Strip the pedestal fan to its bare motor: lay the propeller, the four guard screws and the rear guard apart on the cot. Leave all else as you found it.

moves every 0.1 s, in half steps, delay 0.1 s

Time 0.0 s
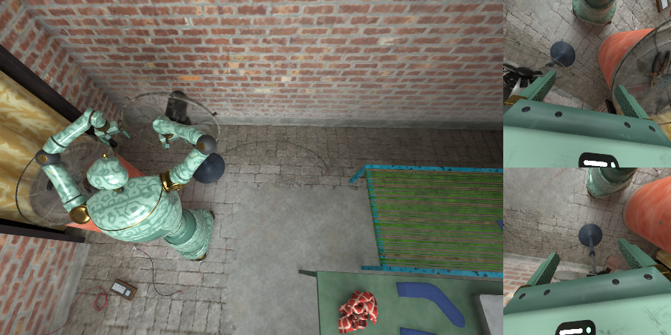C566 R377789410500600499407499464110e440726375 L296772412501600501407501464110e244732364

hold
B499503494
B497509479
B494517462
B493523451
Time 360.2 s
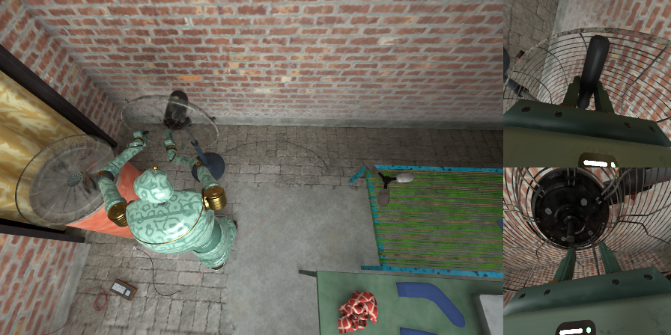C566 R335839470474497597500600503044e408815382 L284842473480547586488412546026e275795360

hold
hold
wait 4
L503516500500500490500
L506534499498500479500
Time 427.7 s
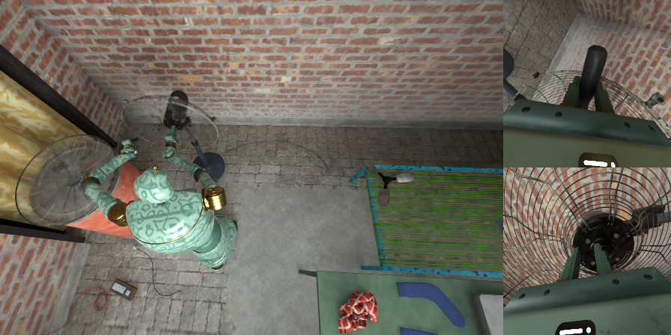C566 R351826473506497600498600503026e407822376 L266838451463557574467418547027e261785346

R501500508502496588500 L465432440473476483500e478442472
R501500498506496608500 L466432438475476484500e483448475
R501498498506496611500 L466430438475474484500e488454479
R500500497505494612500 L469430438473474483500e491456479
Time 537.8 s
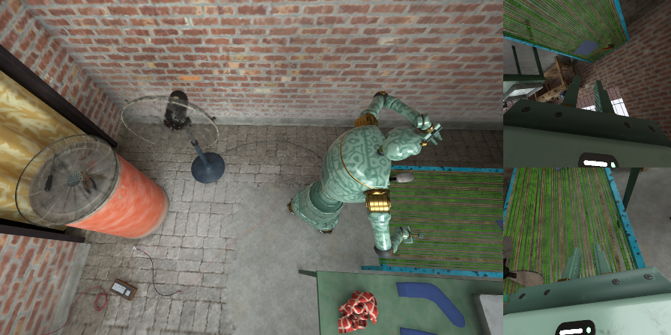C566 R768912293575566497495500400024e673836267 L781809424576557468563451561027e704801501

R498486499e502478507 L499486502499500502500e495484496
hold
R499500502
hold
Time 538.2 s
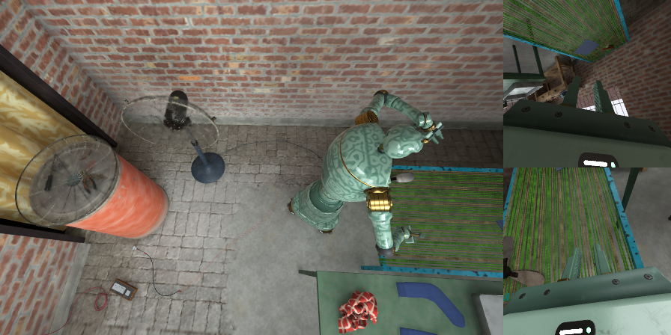C566 R768910293574567497495500400024e673832268 L781807424575557467563452561027e703797501

hold
L498498499
B499500501
B495499503
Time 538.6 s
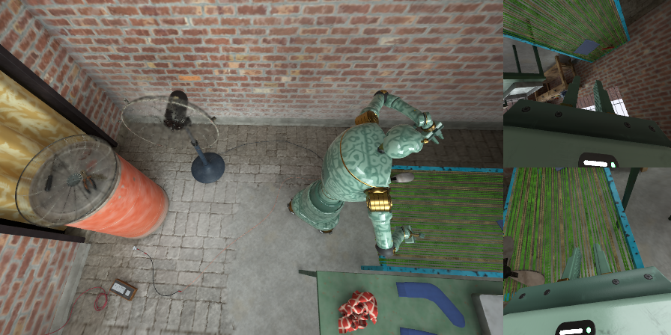C566 R768910293574567497495500400024e673832268 L780807424575557468563452561027e703797501

B489498508
B483496513
B476495518
B470494522
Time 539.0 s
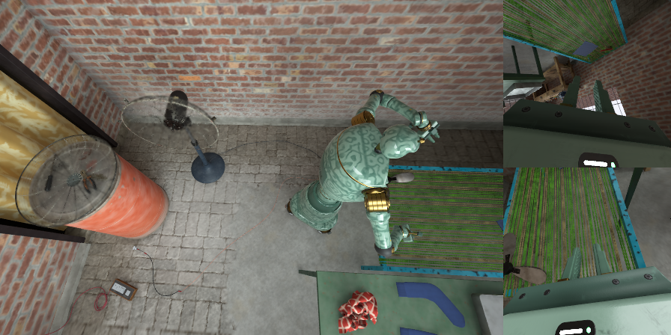C566 R765910296574567499498500400024e672832268 L774807427576557470561452563027e696797501

B464492527
B459491531
B453490535
B448488538
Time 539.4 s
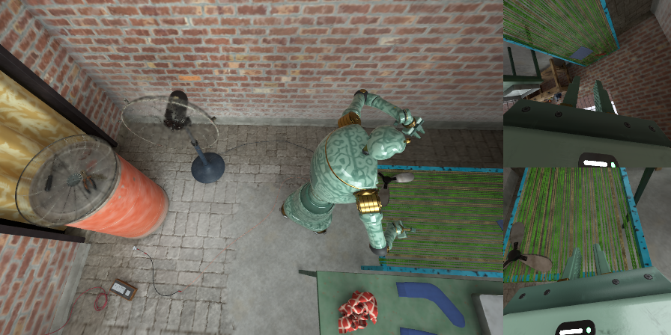C566 R753910306574567506508500400024e663832269 L749807437579557477555452568027e662797503

B444487542
B441486545
B438485547
B435484549
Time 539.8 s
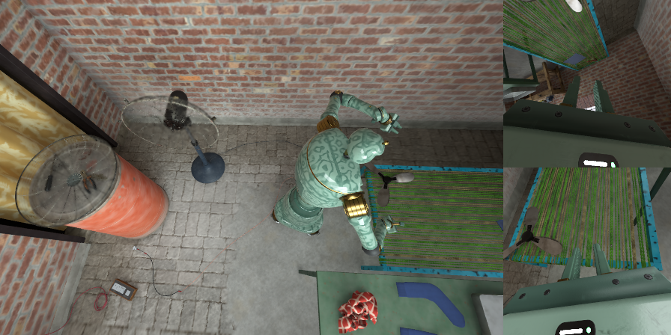C566 R736910317573567516522500402024e651832268 L714807446581557488545452575027e620797500

B432484550
B431483552
B429483553
B429483554
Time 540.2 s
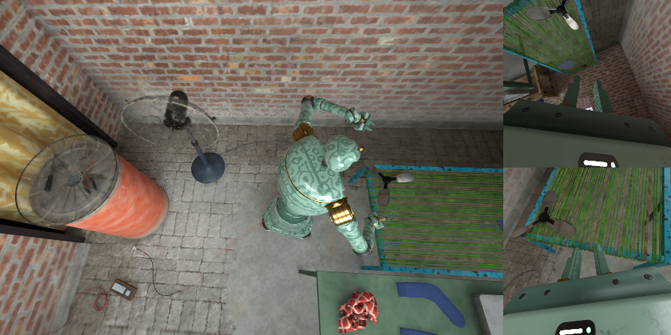C566 R717910325570567526535500406024e642832266 L678807451582557499534452581027e583797493

B429483553
L500498500502500501500 B430483552
B431483551
B433484551
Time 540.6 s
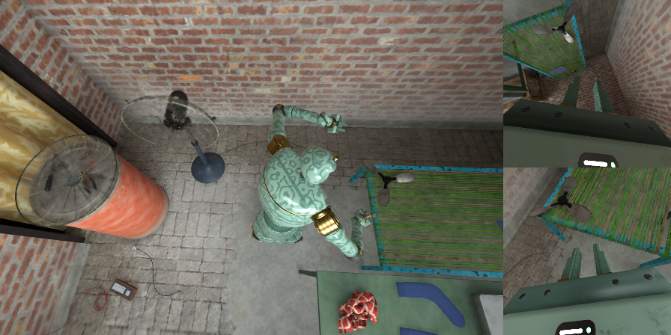C566 R694910332565567537549500413024e629832262 L635807450581557513521452585027e535797476

B436484549
B439485546
B442487544
B446488540
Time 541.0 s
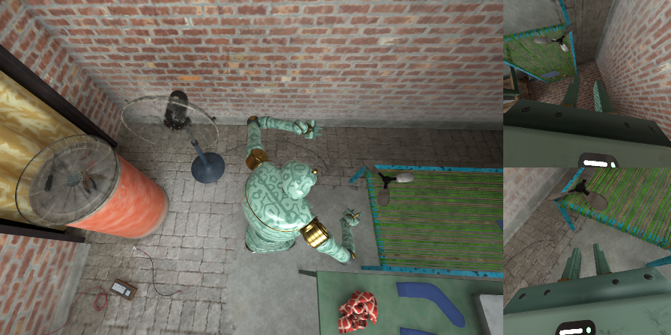C566 R670910335558567547563500422024e616832255 L593807442578557526507451587027e485797449

B450489537
B455490534
B461491530
B466492525
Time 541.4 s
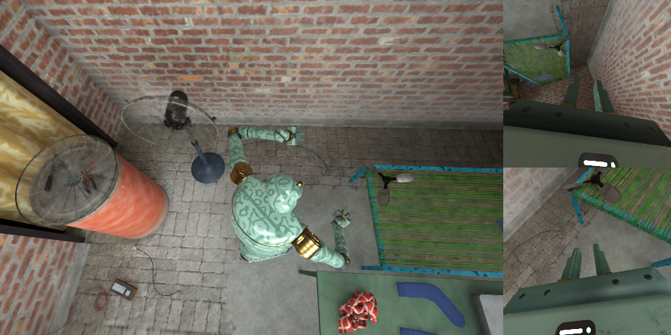C566 R654910335553567552570500429024e609832249 L567807433575557534498451587027e458797429

B472494520
B479496516
B485497511
B491498506
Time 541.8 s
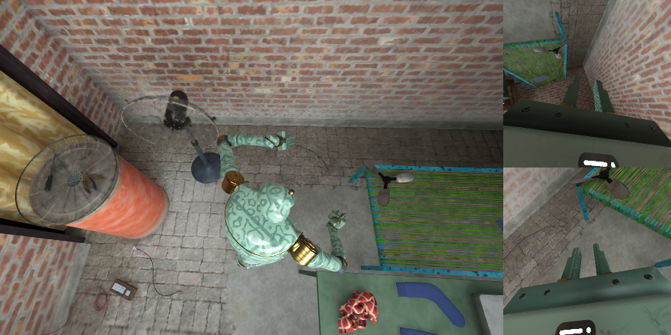C566 R647910335551567555574500432024e606832247 L555807428573557537494451587027e448797420

B496500503
B496504506
B491510513
B485515520
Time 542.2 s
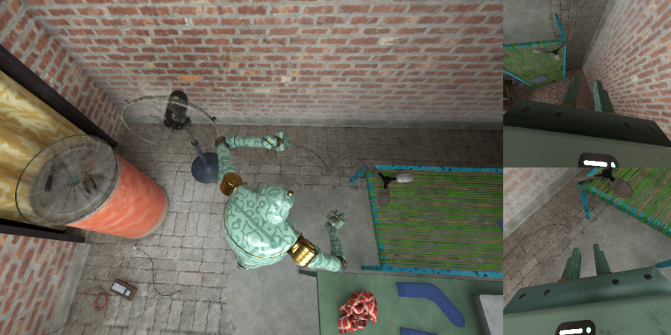C566 R644910336549567556575500434024e605832247 L551807428572558538493451587027e444797417

B479520526
B474524532
B470528538
B467531542
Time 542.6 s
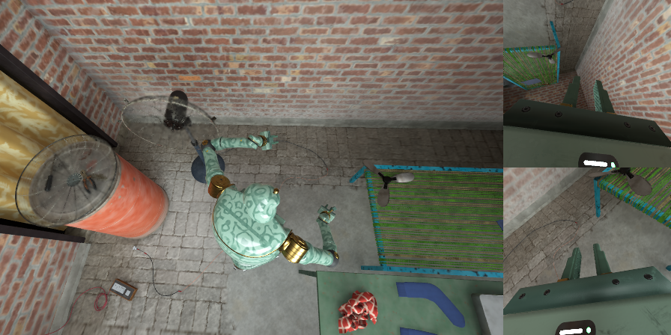C566 R623910350543567560581500442024e592832257 L521807432568558545484451586027e414797409

L497498498 B465533545
B463534547
B463534547
B464533546
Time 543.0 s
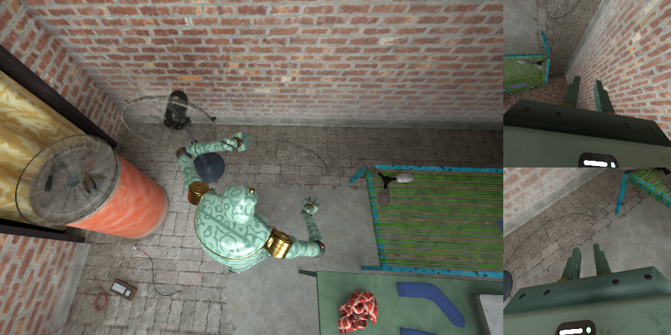C566 R592910365535567566589500453024e575832269 L479807432561558554472451583027e377797395

B465532544
B467530541
B471526536
B476523531
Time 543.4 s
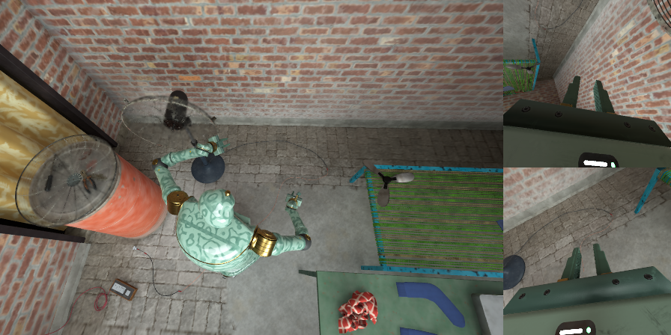C566 R566910373527567569593500464024e562832275 L446807427555557561463451579027e353797381

B481519525
B486513518
B492508511
B498504506
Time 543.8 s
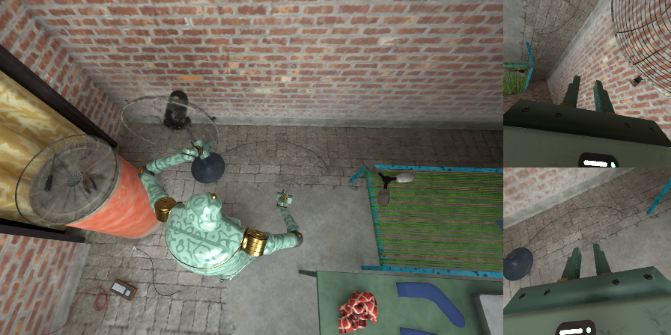C566 R550910377523567571595500470024e551832280 L427807423550557565457452576027e334797369

B502509511
B505520524
B507533539
B509544552
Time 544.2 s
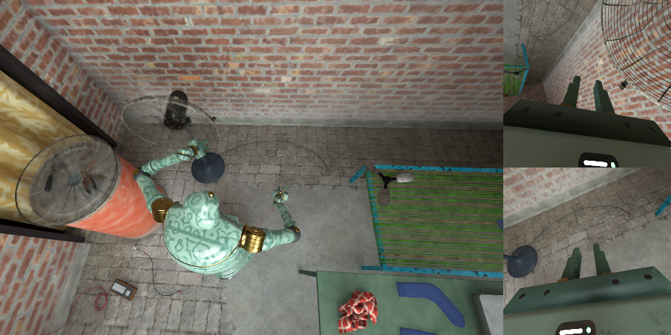C566 R540910386518567572597500475024e546832286 L415807425546558567454451574027e326797366

B510552562
B511558569
B512560571
B512559570
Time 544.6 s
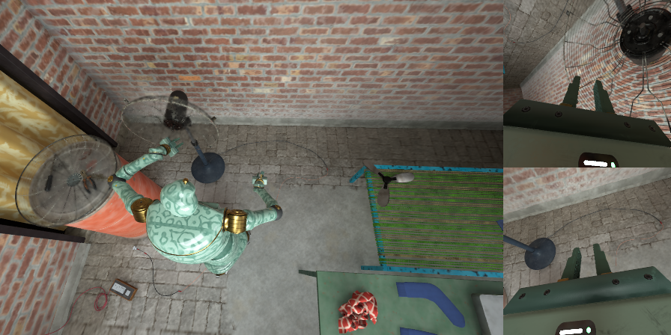C566 R489910419502567574600500497024e515832325 L358807430531558576438451562027e283797352

B510555566
B509549559
B508540548
B507529535
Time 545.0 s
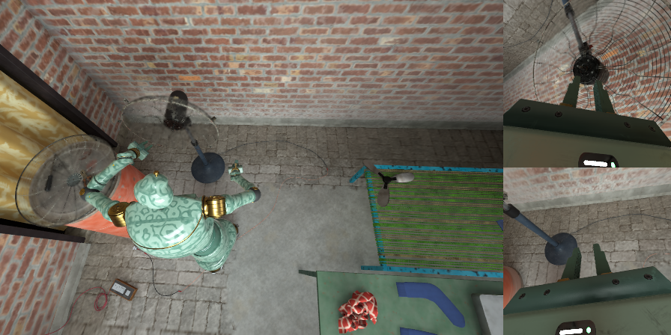C566 R443910437489567574599500515024e486832349 L312807425517557580428452550027e253797334

B504516520
hold
hold
hold
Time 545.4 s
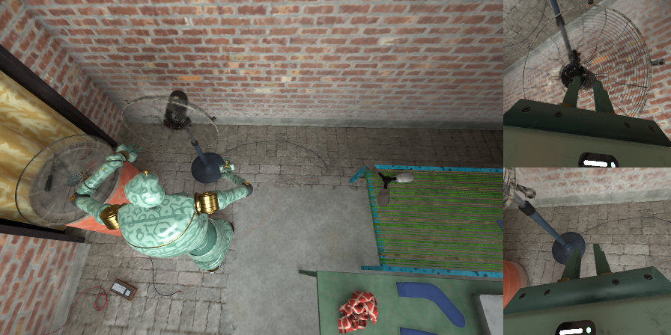C566 R435910440487567573598500518024e480832354 L305807422514558581427451548027e247797330

hold
hold
hold
hold
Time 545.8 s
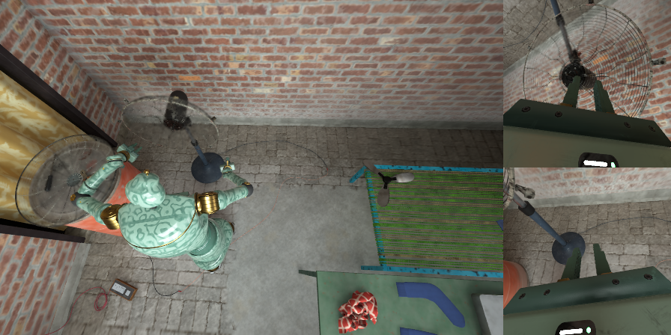C566 R435910440487567573598500518024e480832354 L304807423514558581427451548027e247797330

hold
hold
L516502519505498514500
L535502537513496527500
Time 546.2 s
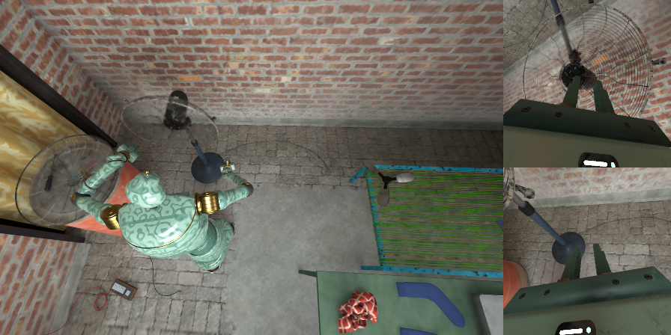C566 R435910440487567573598500518024e480832354 L304807423513557581427450547027e247797330

L543500546516494532500
L541500545515494533500
L540498544515494533500
L540500544516494532500
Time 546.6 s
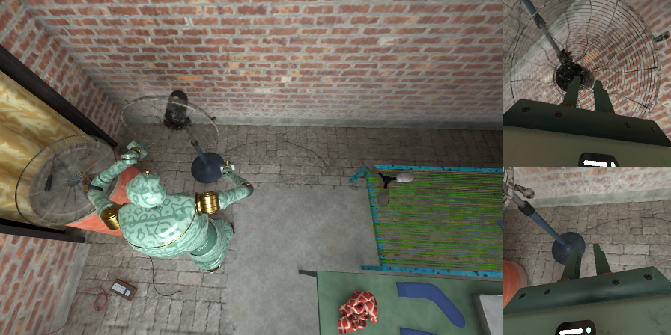C566 R435910440487567573598500518024e480832354 L314808434495548587441428537027e260803348

L541500542516496532500
L541500542516496532500
L538506543516494532500
L535514543516496532500
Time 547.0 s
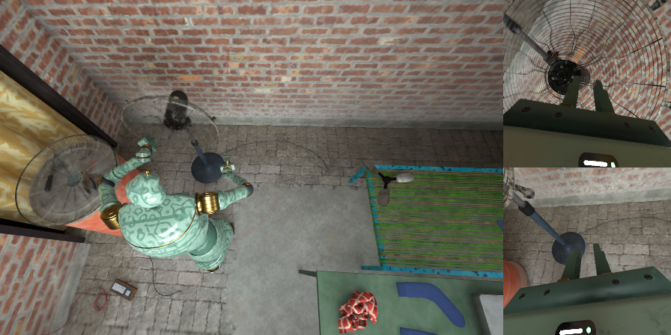C566 R435910440487567573598500518024e480832354 L322808443483537592457414527027e270806356

L535528543516502529500
L531540542517510525500
L525556543519518521500e511500508
L523568544520522520500e506500505
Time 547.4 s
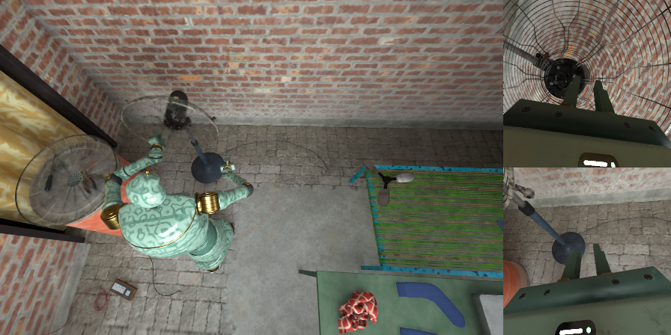C566 R435910440487567573598500518024e480832354 L330817454481519596478403515027e280808362

L523576544519524519500
L523580544517524520500
L521582542517524520500
L519576539517524525500
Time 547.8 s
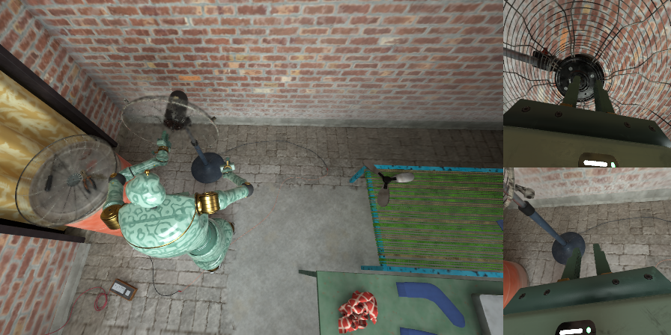C566 R435910440487567573598500518024e480832354 L335833464496503600495400503027e285812363

L511548523509516556500e527494514
L501520506502506588500e510470520
L496502499502500603500e504460522
L496500499502498606500
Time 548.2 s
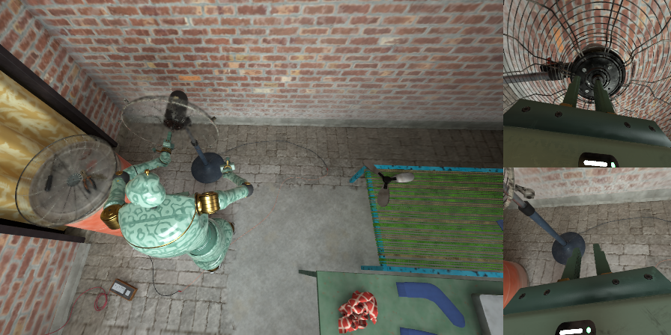C566 R435910440486567573598500518024e480832354 L337840467503498600550413497027e289808367

L497498500502498606500
L500500500501498604500e513460519
L498498499501498604500
L497498500502498606500
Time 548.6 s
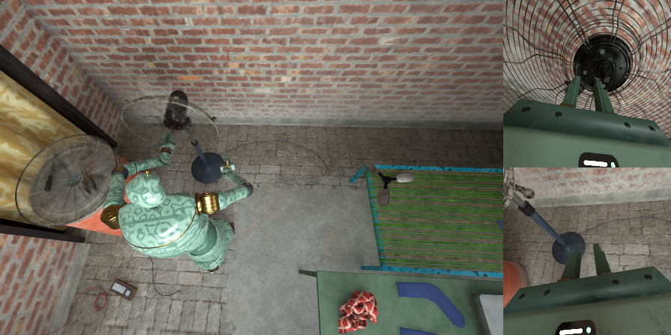C566 R435910440487567573598500518024e480832354 L337840467503499600597475497027e292800371

L497500500502500606500
L500498500502500606500e511482508
L500498500504498604500e504496501
L500498500504498604500e500502500
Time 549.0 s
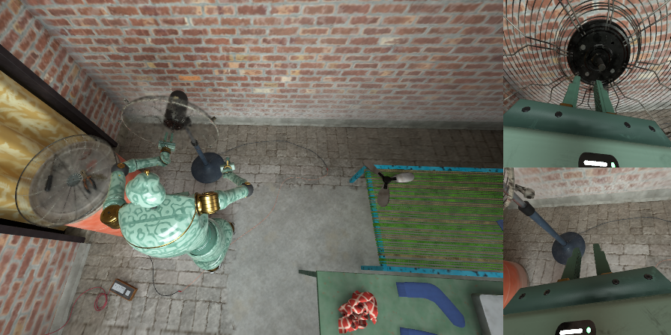C566 R435910440486567573598500518024e480832354 L337840467503499600590543498027e294796373

L501500498502498606500e498502499
L501498498501498607500e498500499
L500498497502500606500e497500500
L498500499502500606500e498502499
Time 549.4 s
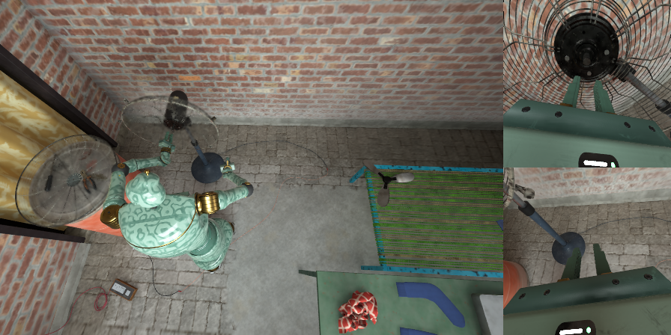C566 R435910440487567573598500518024e480832354 L337839467502498600532595501027e294796373

L500500500502498606500e498502499
L500498500502498606500
L501498498502500606500
L500496500503500598500
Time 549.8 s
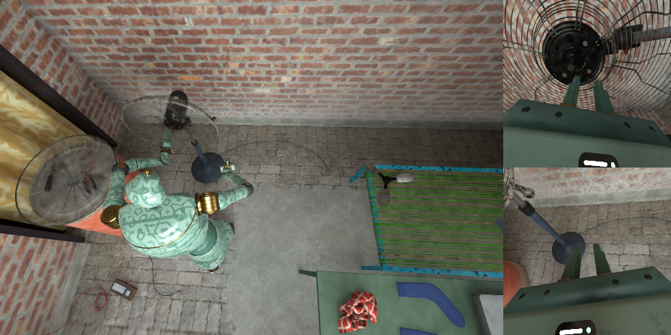C566 R435910440487567573598500518024e481832354 L337840467503498600447585503027e296793374

L498498499501498563500
hold
hold
hold
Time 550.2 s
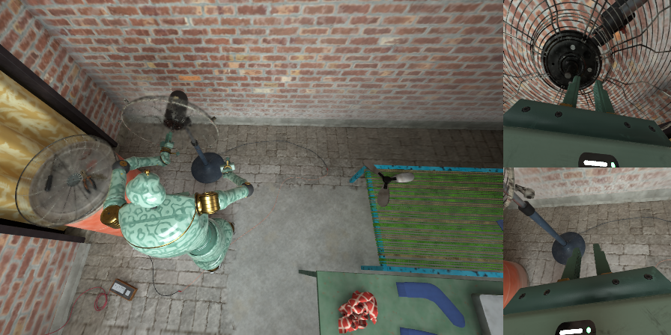C566 R435910440487567573598500518024e480832354 L336840467502498600426567503027e298791375

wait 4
L501498498
hold
hold
hold
L497502520500500500493
L498506540
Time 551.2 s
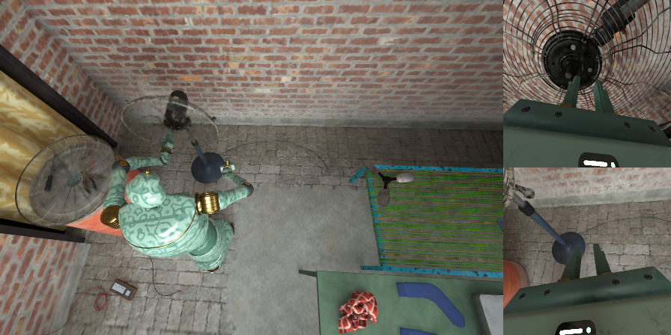C566 R435910440486567573598500518024e480832354 L337840467502499600426567503027e299791376

L501506543
L501502536
L500498530
L501498526e517516497
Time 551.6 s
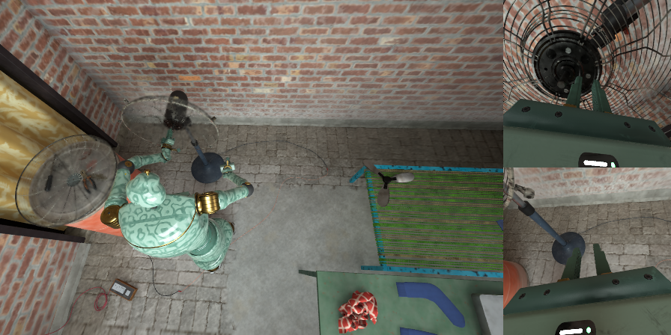C566 R435910440487567573598500518024e480832354 L336841475502498600426567503020e304794376

L501498516
hold
hold
hold
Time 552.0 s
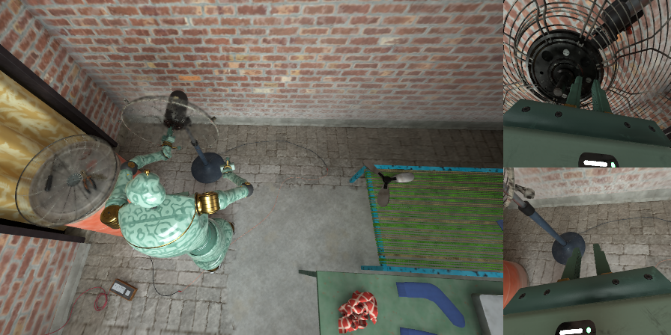C566 R435910440487567573598500518024e480832354 L337841479502499600426567503020e307796376

hold
L498500503
L498502506
L500502507
L500500507
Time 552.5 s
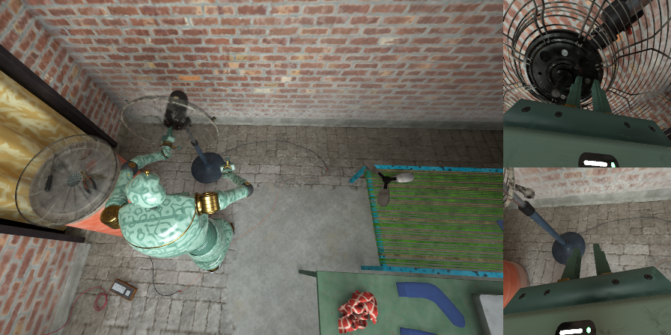C566 R435910440487567573598500518024e480832353 L336841480502499600426567503020e308797376

L499498504
hold
L500498500
hold
hold
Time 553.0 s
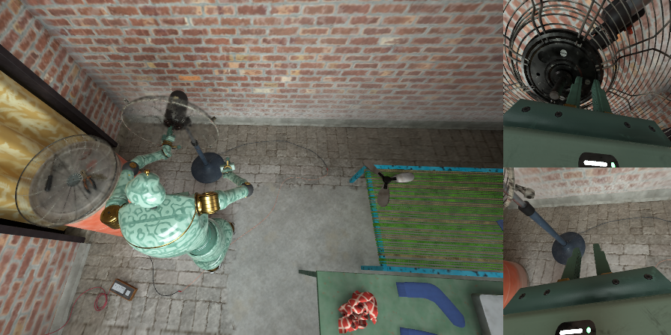C566 R435910440487567573598500518024e480832354 L336841481502499600426567502020e308797376

L500500503
L501500506
hold
hold
L500500503500500500481
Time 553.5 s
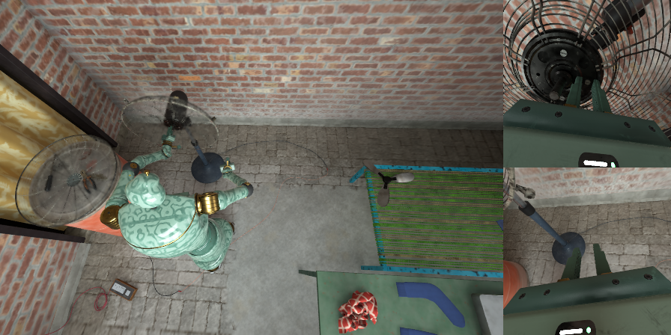C566 R435910439486567573598500518024e480832354 L336841481502498600426567503020e309798376

L500500500
L498500499
hold
hold
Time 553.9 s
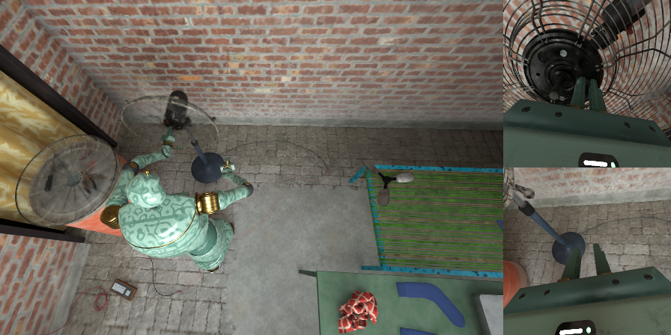C566 R435910440487567573598500518024e480832353 L336841481502498600426567503009e309797376

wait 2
L501500498499502454500
L501500498498502407500
L501500498497502389500
L501500498497502389500
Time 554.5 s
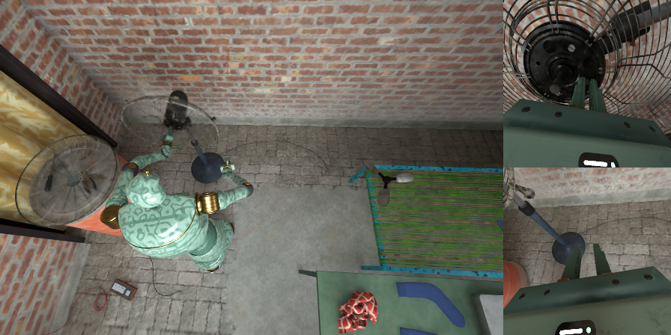C566 R435910440486567573598500518024e480832354 L336841481503498600453588503009e307800375

L502500497497500389500
L504498498497500389500
L504498498497502389500
L504498498498502390500
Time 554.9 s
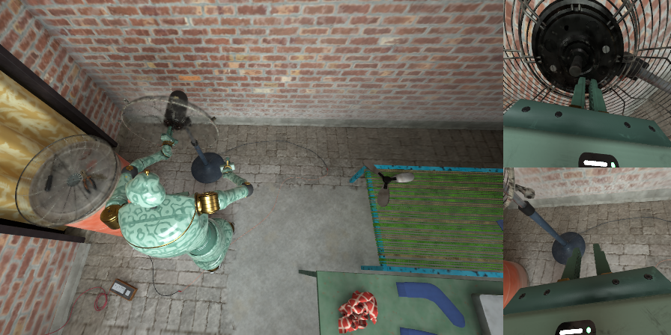C566 R435910440487567573598500518024e480832354 L336842481502499600543590500009e303807372

L504496498498500390500
L502496497498500387500
L502496497498502387500
L502496497498500390500e500520490
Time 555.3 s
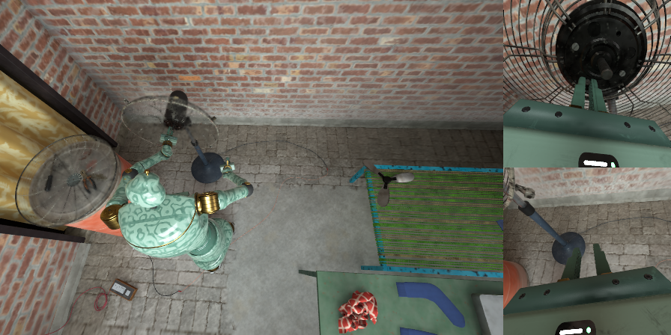C566 R435910440487567573598500518024e480832353 L336842481503500600596528498009e302813369

L502496497498500390500
L502496497500500388500
L502496497498500387500
L501496496497500389500
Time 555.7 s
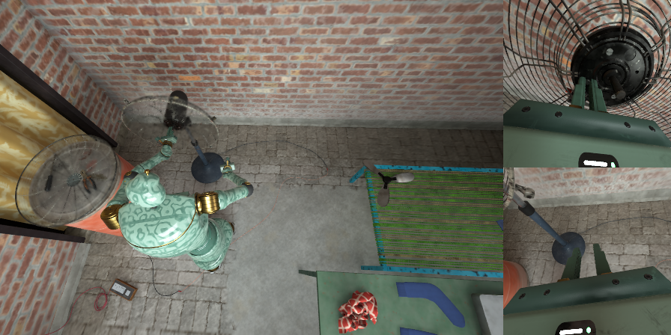C566 R435910440487567573598500518024e480832353 L336842481503499600590457497009e302816367

L501498496497500389500
L501498496497500389500e505518489
L501498496497500389500
L501500496497500389500
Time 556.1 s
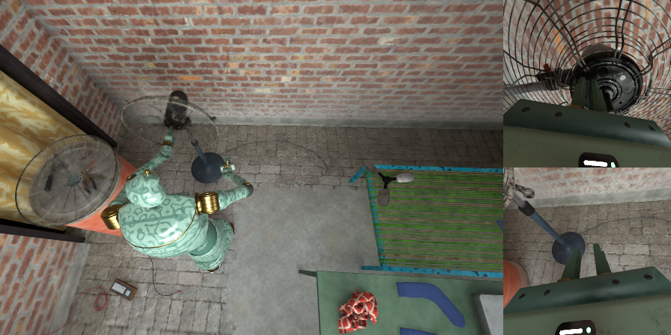C566 R435910440487567573598500518024e480832353 L336841481503499600529404498009e304821364

L501500496497500389500
L501502496495500388500
L501502496495500388500
L501502496495500388500e511516491
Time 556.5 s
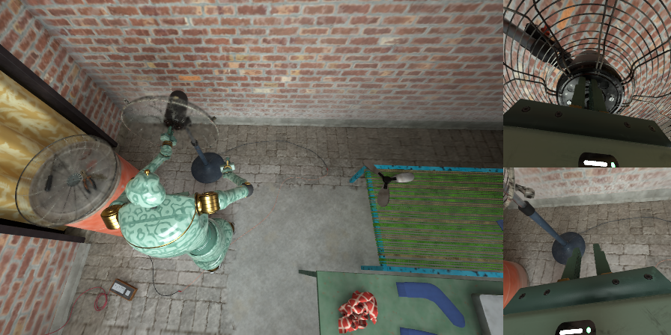C566 R435910440487567573598500518024e480832354 L336841481503498600439420500009e308826361

L504504495497502389500
L504504495496502396500
L504504495497500433500
hold
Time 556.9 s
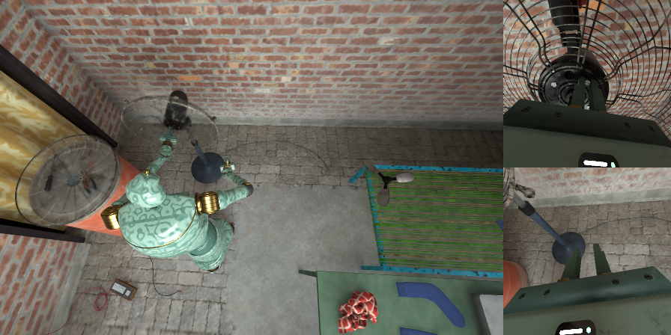C566 R435910440486567573598500518024e480832354 L335840481502498600401486502009e310828359

hold
hold
L505504496500502547510
L505504496502500593509
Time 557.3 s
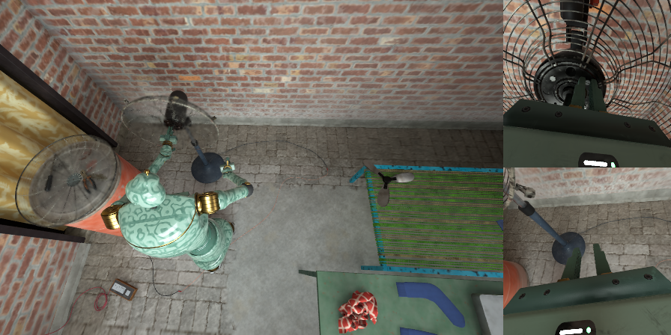C566 R435910440487567573598500518024e480832354 L336840481502498600401486502009e310828359

L501504498502500613500e480484510
L498502499502500613500
L498500499502500613500
L500498500503498611500
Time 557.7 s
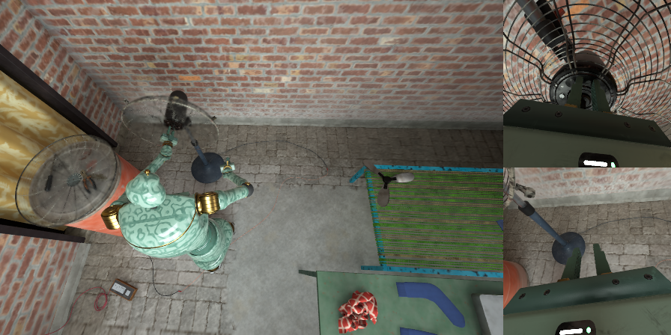C566 R435910440487567573598500518024e480832353 L336841481503499600435424501018e307826361

L500498500503498611500
L498500499503500611500e485476514
L498500499503500611500
L498498499503500611500
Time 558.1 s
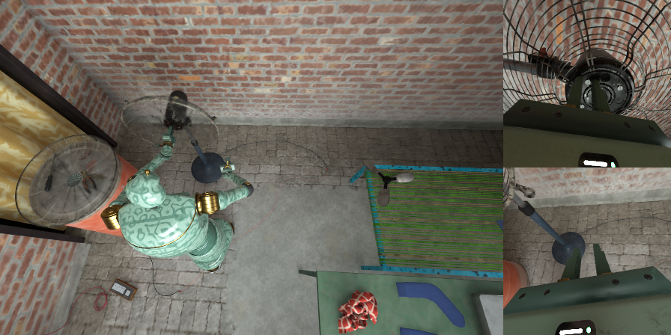C566 R435910440487567573598500518024e480832354 L336841481503499600523403498018e304820364

L498500499503498611500
L498498499503498611500
L500498500502500613500e494472515
L500498500502500613500
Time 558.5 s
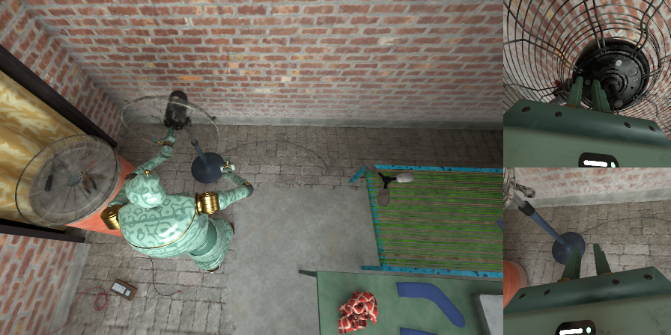C566 R435910440487567573598500518024e480832354 L336841481503499600588452497018e302816367

L499498502503498611500
L500498500503498611500
L500498500503500611500
L498498499503500611500e499470514
